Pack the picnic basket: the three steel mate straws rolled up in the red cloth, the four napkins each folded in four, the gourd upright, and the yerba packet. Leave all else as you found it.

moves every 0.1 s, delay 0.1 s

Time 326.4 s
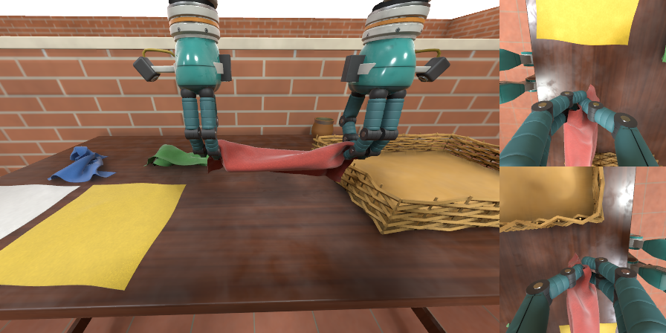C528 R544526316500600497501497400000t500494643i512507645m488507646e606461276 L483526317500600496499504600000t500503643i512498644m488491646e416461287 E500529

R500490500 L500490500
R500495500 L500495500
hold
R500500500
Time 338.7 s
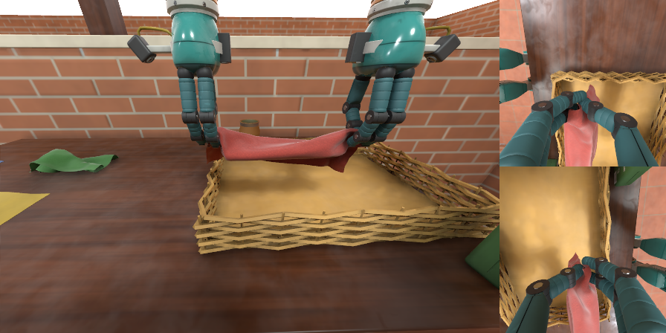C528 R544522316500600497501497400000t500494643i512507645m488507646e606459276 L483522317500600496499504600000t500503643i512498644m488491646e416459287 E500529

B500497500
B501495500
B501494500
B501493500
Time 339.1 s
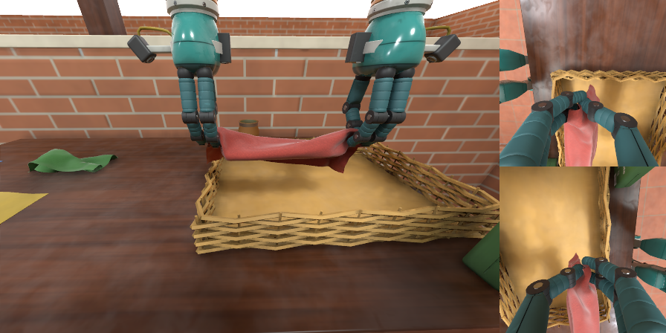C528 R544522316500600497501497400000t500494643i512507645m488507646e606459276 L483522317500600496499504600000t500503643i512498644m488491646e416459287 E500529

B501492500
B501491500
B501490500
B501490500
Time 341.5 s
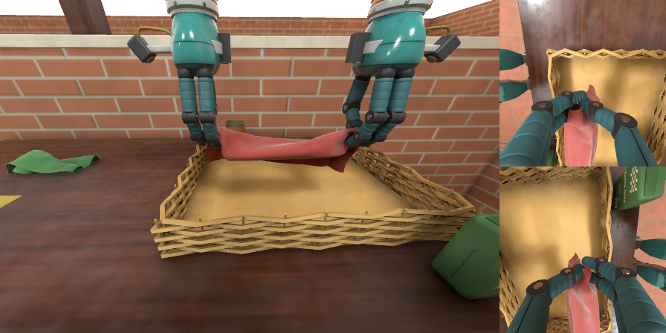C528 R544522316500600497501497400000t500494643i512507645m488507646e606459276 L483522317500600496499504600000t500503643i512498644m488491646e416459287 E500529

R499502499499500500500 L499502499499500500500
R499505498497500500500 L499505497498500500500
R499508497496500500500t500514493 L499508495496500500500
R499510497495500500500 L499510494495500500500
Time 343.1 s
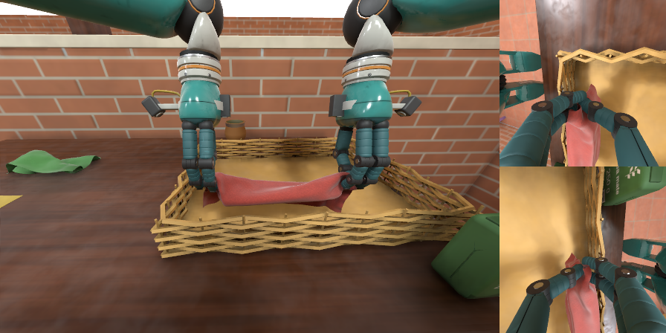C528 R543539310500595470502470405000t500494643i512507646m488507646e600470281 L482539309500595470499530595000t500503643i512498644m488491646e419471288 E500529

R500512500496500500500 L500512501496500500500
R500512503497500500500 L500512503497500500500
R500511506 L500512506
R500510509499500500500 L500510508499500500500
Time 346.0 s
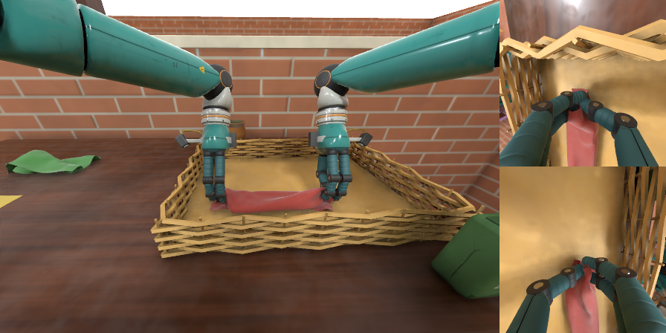C528 R544557325500590456501456410000t500494643i512507646m488507646e579483287 L482557324501590456498544590000t500503643i512498644m488491646e442484290 E500529

R500501501
hold
L500500500
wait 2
R500500500501500500500m500488495 L500500500501500500500t500488494i500508496
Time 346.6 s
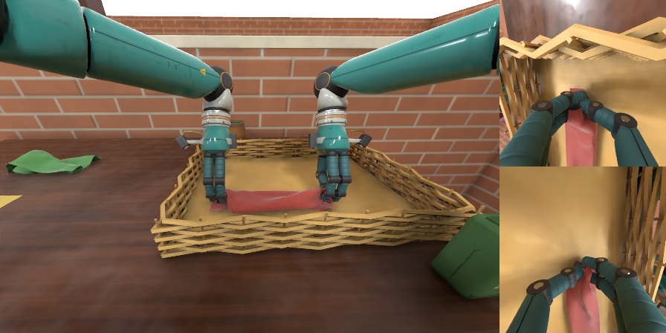C528 R544557325500590456501456410000t500494643i512507646m488507646e578484287 L482558324501590456498544590000t500503643i512498644m488491646e442485290 E500529

R500500500502500500500t500507496i500494497m500493497 L500500500503500500500t500495497i500503498m500509496
R501500500504500500500t500497501i500502500m500502500 L499499500505500500500t500506501i500493501m500500499
R502499500506500500500t500492502i500506501m500506501 L498499499506500500500t500510502i500491502m500497500
R502499499506500500500t500485502i500512501m500512501 L498499499506500500500t500517503i500486503m500490501
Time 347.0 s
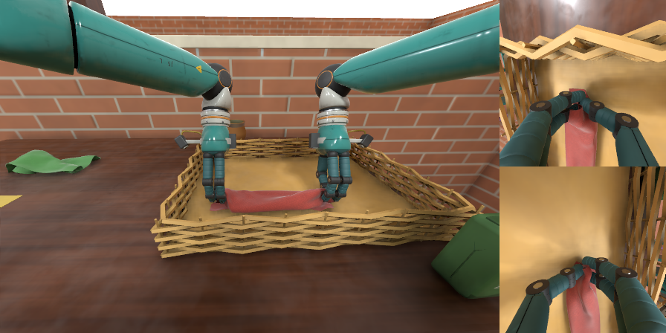C528 R544557325500592461501461408000t500493644i512508646m488508646e581483287 L482558324501592461498539592000t500506643i512494644m488491646e439484290 E500529

R502499499506500500500t500492502i500507501m500506501 L498499499506500500500t500509502i500493502m500494501
R503499499506500500500t500490500i500510500m500510500 L498498499506500500500t500511501i500489501m500490500
R504499499506500500500t500494500i500504500m500504500 L497498500506500500500t500506501i500495500m500496500
R505499499506500500500t500487500i500509500m500509500 L497498500506500500500t500513500i500490500m500491500
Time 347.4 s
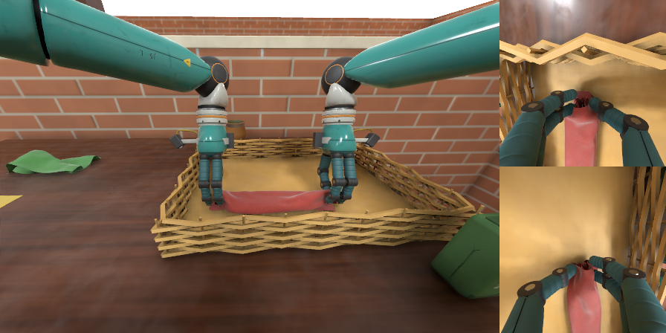C528 R545557325501595470501470405021t500481645i512519646m488519647e587481285 L481557324500595470498530595021t500520645i512482647m488482647e432482290 E500529

R505498499506500500500t500494500i500504500m500504500e514492495 L496498499506500500500t500507500i500496500m500497500
R504498499505500500500t500494500i500507500m500507500 L497498499505500500500t500510500i500493500m500493500
R503498499504500500500 L498499499504500500500t500503500
R502500499 Lt500501500
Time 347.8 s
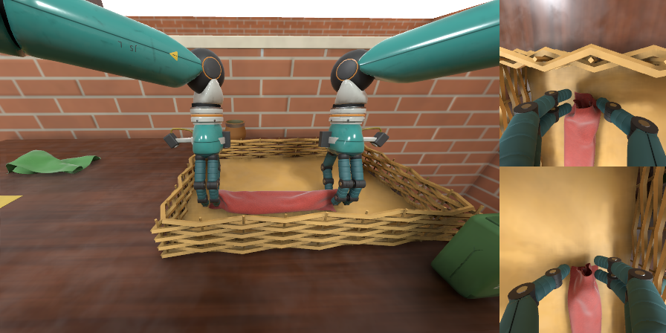C528 R547556324501598478501478402037t500472645i512526647m488526647e593479283 L480556324500598478498522598039t500530646i512475647m488475647e426479289 E500529

Lt500498500
hold
hold
R500494499502500500500i500501500 L500494499502500500500t500501500i500499500m500499500
R501487499505500500500t500498500i500502500m500502500 L499487498504500500500t500502500i500497500m500497500
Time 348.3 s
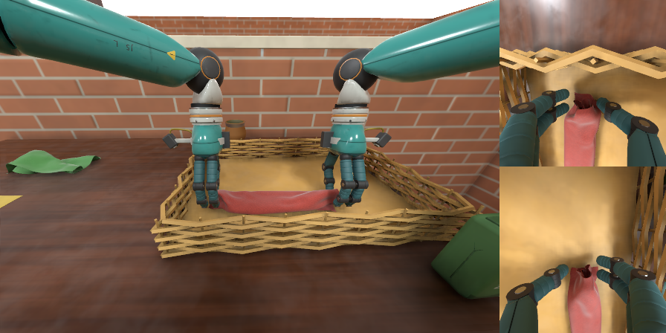C528 R548556324501598479501479402041t500470645i512528647m488528647e595478283 L480556324500598479498521598040t500529646i512472647m488472647e425479289 E500529

R501479498507500500500 L499480497507501500500
R501475496508500500500 L500476496508501500500
R501473497507500501500 L500473497507500500500
R500473498505500501500 L500473498505500500500
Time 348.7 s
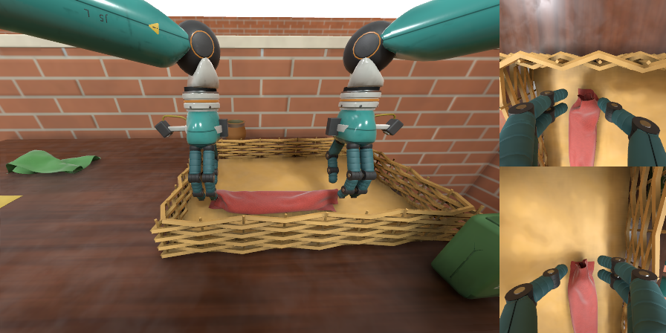C528 R548548324501599489501489401044t500469645i512530647m488530647e600473280 L479548323500599489499511599044t500531646i512470647m488470647e419473288 E500529

R499473498504500500500 L501473498504500500500
R499473497503500500500e506482497 L501473498503500500500
R498473497503500500500 L502473498503500500500
R499474498503500500500 L502474498503500500500
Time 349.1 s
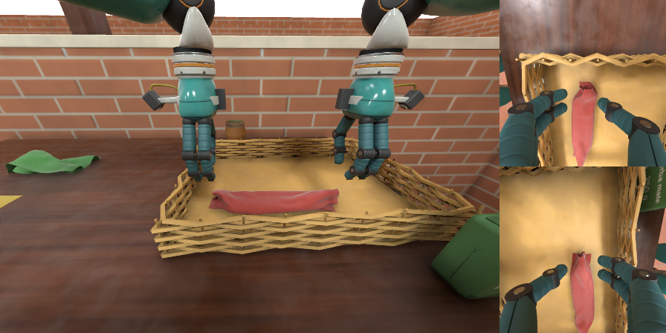C528 R548536323500600496501496400045t500469645i512530647m488530647e605466278 L480536322500600496499504600045t500531646i512470647m488470647e416466288 E500529

R498479499502500500500 L502478498502500500500
R498485499502500500500 L501486498501500500500
R499493499 L501493499501500500500
R500498500
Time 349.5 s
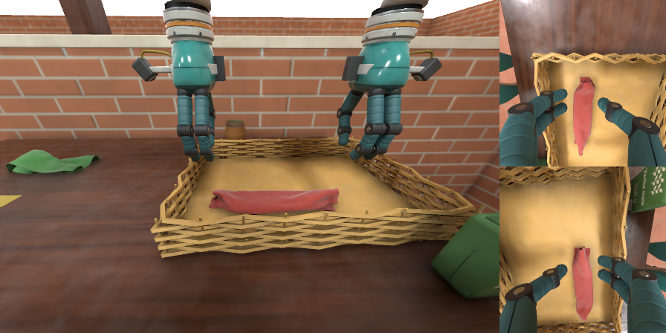C528 R547526322500600500501500400045t500469645i512530647m488530647e606461277 L480527322500600500499500600045t500531646i512470647m488470647e415460287 E500529

hold
hold
hold
B500502500
B500504500
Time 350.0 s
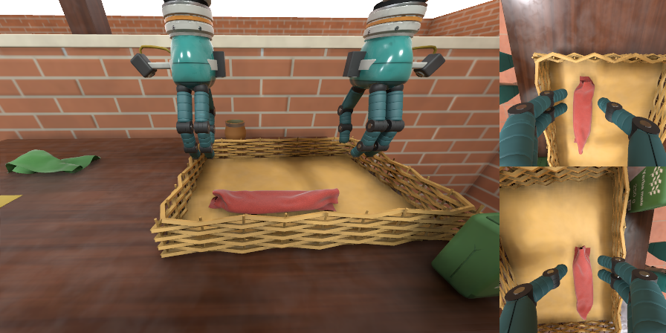C528 R547526322500600500501500400045t500469645i512530647m488530647e606460277 L481526321500600500499500600045t500531646i512470647m488470647e415460287 E500529

B499506500
B499509500
B499511500
B499513500
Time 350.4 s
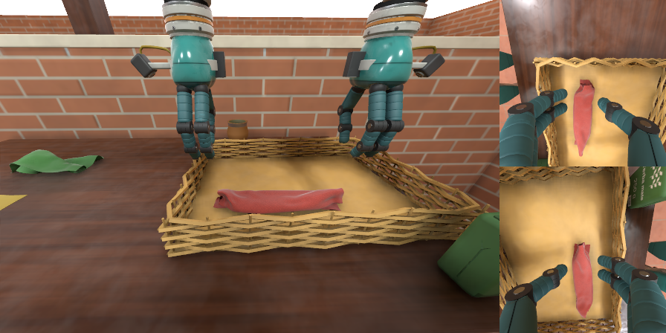C528 R547526322500600500501500400045t500469645i512530647m488530647e606460277 L481526321500600500499500600045t500531646i512470647m488470647e415460287 E500529

B499515500
R500500500 B499516500
B498518499
B498520499
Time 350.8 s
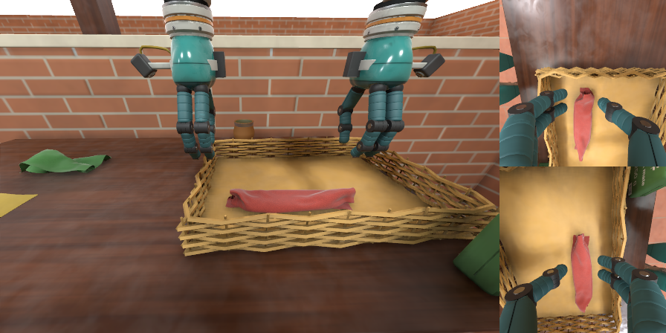C528 R547526322500600500501500400045t500469645i512530647m488530647e607460277 L481526321500600500499500600045t500531646i512470647m488470647e416460287 E500529

B498522500
B498524500
B498526500
B498527500
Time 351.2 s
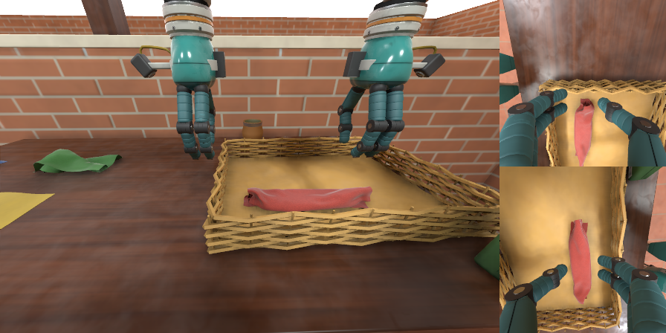C528 R547526322500600500501500400045t500469645i512530647m488530647e607460277 L481526321500600500499500600045t500531646i512470647m488470647e416460287 E500529

B497529500
B497530499
B497531499
B497533500
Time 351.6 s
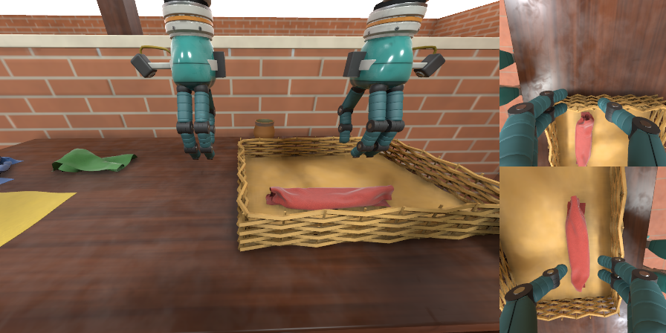C528 R547526322500600500501500400045t500469645i512530647m488530647e608460277 L481526321500600500499500600045t500531646i512470647m488470647e416460287 E500529

B497535500
B497535500
B497536500
B497537499
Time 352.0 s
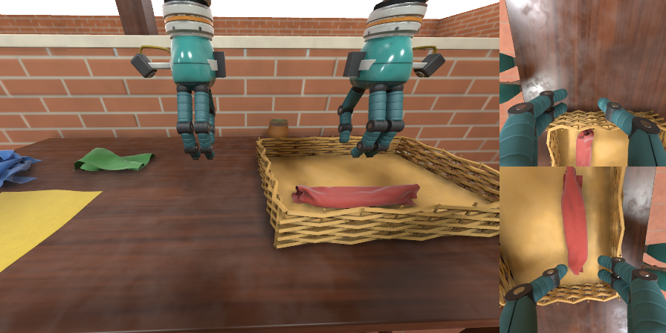C528 R547526322500600500501500400045t500469645i512530647m488530647e608460277 L481526321500600500499500600045t500531646i512470647m488470647e417460287 E500529

B497537499
B497538500
B496539500
B496539499
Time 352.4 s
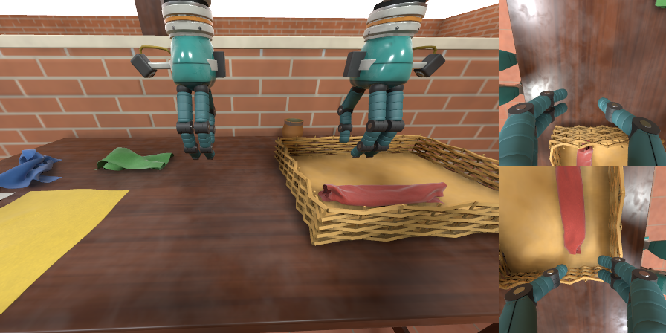C528 R547526322500600500501500400045t500469645i512530647m488530647e608460277 L481526321500600500499500600045t500531646i512470647m488470647e417460287 E500529

B497539499
B497540500
B496540500
B496540500
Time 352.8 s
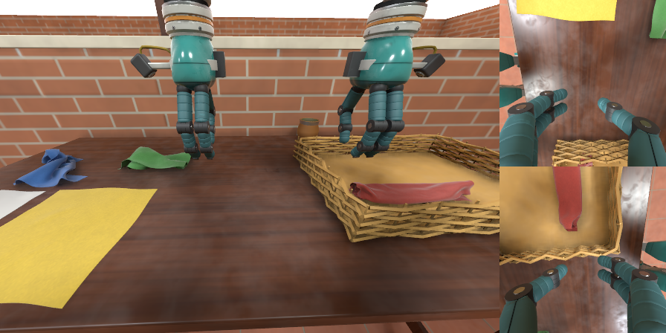C528 R547526322500600500501500400045t500469645i512530647m488530647e608460277 L481526321500600500499500600045t500531646i512470647m488470647e417460287 E500529

B497540500
B497539499
B497539499
B496538500
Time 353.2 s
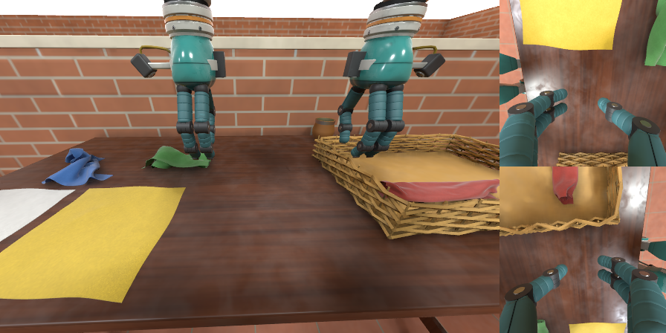C528 R547526322500600500501500400045t500469645i512530647m488530647e608460277 L481526321500600500499500600045t500531646i512470647m488470647e417460287 E500529

B496538500
B497537499
B497536499
B497535500
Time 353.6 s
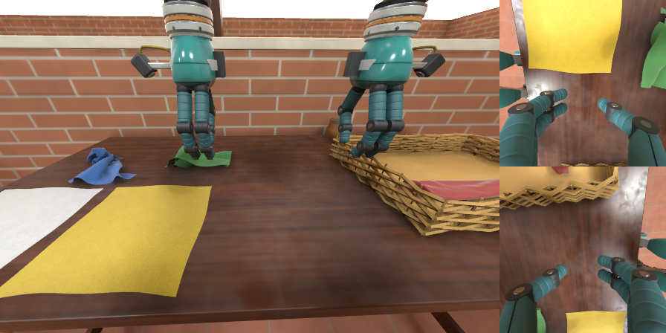C528 R547526322500600500501500400045t500469645i512530647m488530647e608460277 L481526322500600500499500600045t500531646i512470647m488470647e417460287 E500529

B497534500
B497533500
B497532500
B497531500
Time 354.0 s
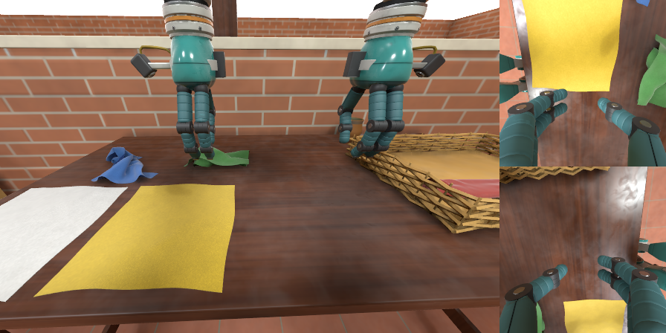C528 R547526322500600500501500400045t500469645i512530647m488530647e608460277 L481526321500600500499500600045t500531646i512470647m488470647e417460287 E500529

B498529499
B498528499
B498526500
B498524500
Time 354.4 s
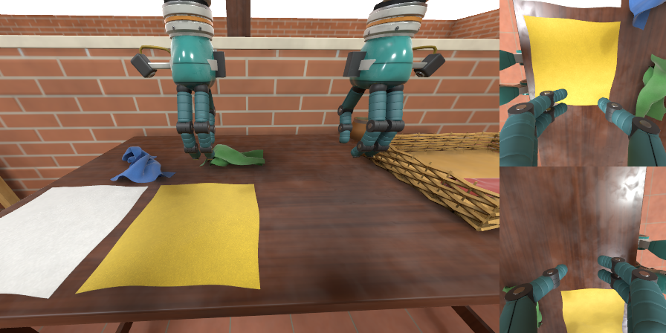C528 R547526322500600500501500400045t500469645i512530647m488530647e608460277 L481526321500600500499500600045t500531646i512470647m488470647e416460287 E500529

B498523500
B498521500
B498519500
B498517500
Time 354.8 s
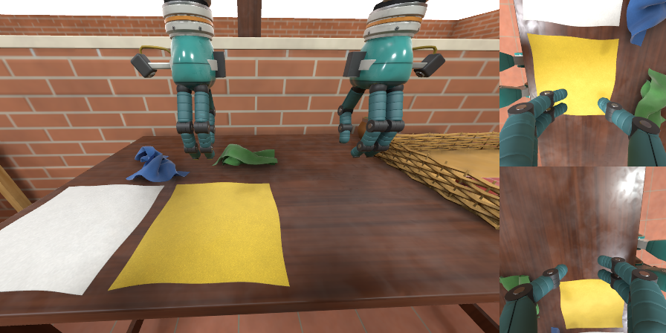C528 R547526322500600500501500400045t500469645i512530647m488530647e607460277 L481526321500600500499500600045t500531646i512470647m488470647e416460287 E500529

B499515499
B499513499
B499512500
B499510500
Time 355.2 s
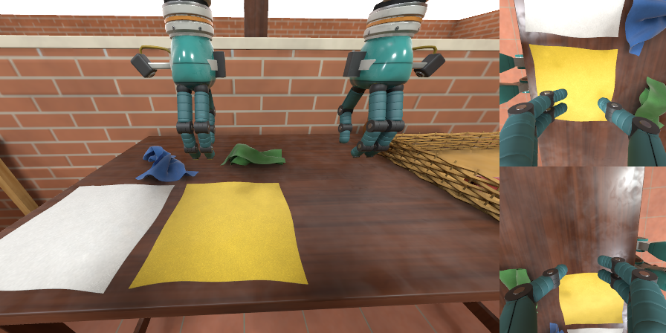C528 R547526322500600500501500400045t500469645i512530647m488530647e607460277 L481526321500600500499500600045t500531646i512470647m488470647e415460287 E500529

B499507500
B500504500
B500502500
hold
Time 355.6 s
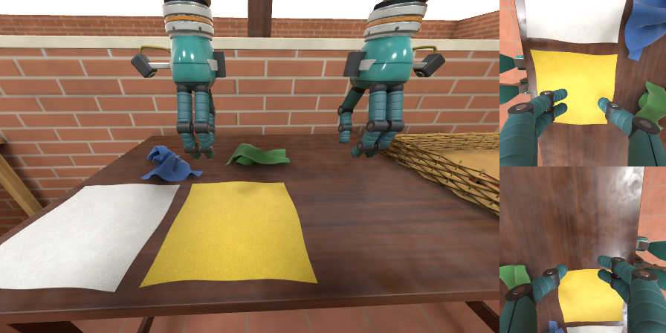C528 R547526322500600500501500400045t500469645i512530647m488530647e606460277 L481526322500600500499500600045t500531646i512470647m488470647e415460287 E500529

hold
hold
R496501496500504500500 L501501503500503500500
R491502492500508500500 L501502506500508500500
R485503488500511500500 L502503508500512500500
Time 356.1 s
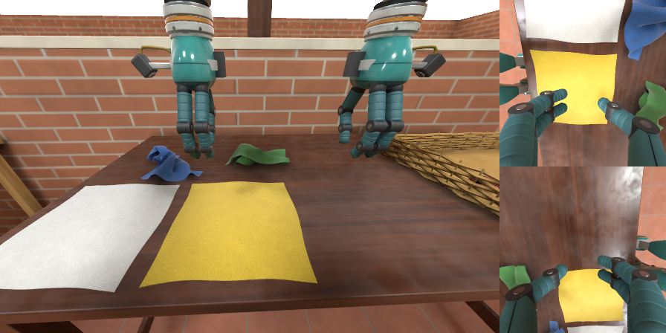C528 R546526322500600500499500400045t500469645i512530647m488530647e606460277 L481526322500600500501500600045t500531646i512470647m488470647e415460287 E500529

R481504486500514500500 L503504510500515500500
R480505485500516500500 L503505511500516500500
R480506485500517500500 L503506511500516500500m500501500
R480507485500517500500 L503506510500516500500
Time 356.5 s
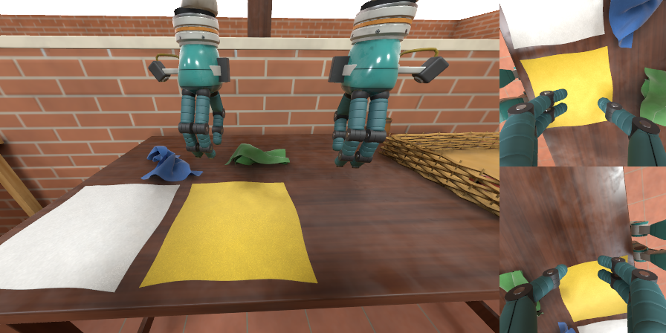C528 R539528316500600500478500402045t500469645i512530647m488530647e603461278 L482528326500600500522500597045t500531646i512470647m488470647e418462288 E500529

R480507485500517500500 L504507510501516500500
R480508486500516500500 L504508510501516500500
R480508487500516500500t500501500 L504508509500517500500i500501500
R480509486499517501500 L504509509500517500500
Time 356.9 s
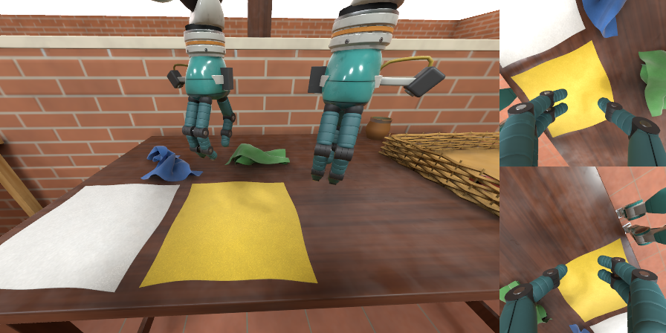C528 R530531309501600501455501411045t500469645i512530647m488530647e599463281 L483531331500600500545500589044t500531646i512470647m488470647e422464289 E500529

R480509487499517501500e487503507 L504509509501516500500
R480510488500516500500 L504510508501516500500
R480510488500516500500 L504510507500516500500
R480510488500517500500 L504510507500516500500
